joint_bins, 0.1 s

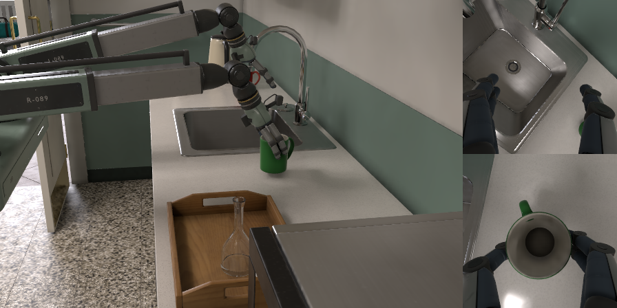R joints -10 92 237 0 -64 90, 811 -39 84, 46 8 -88, 17 -98 1, 69, tips 0 -45 145, 12 41 147, -12 42 147. L joints 4 102 261 -8 -78 125, 813 256 197, 40 16 -90, 60 -79 13, 126, tips 0 75 145, 12 -73 147, -12 -74 147. Torso joints 677. Camera 479 -1337 582, 15 92 -36, 99 -16 1

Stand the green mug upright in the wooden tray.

129 130 127 128 126 127 110 128 128 128 128 128 128 128 128 128 128 128 128 128 128 128 255 128 128 128 128 128 128 128 128 128 128
